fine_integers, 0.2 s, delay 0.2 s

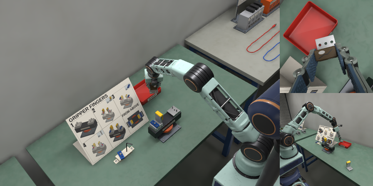R 711 -81 182, 31 -26 -91, -63 -78 1, 39. Base. Camera -176 749 1426, 53 -43 -73, -68 -73 -6
71087,-8141,18203,27685,-9787,5805,3936,0,0,0

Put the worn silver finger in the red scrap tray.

78985,-10177,13787,29592,-4009,7377,2957,0,-2,-1
